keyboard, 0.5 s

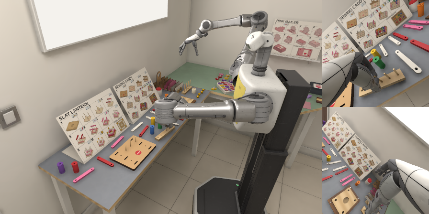R 219 503 1584, 0 100 0, -99 0 16, 104, tips 9 -10 133, 25 112 135, 7 113 135, -11 113 131. L 54 865 1155, 0 100 0, 86 1 -51, 0, tips 18 -42 122, 19 -59 123, 7 -47 75, -11 -43 66. Base. Camera 1720, 1 52 85, 100 -2 0

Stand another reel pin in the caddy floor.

L> r53 thumb 0 -1 0 middle 0 0 -4 ring 0 -1 -4
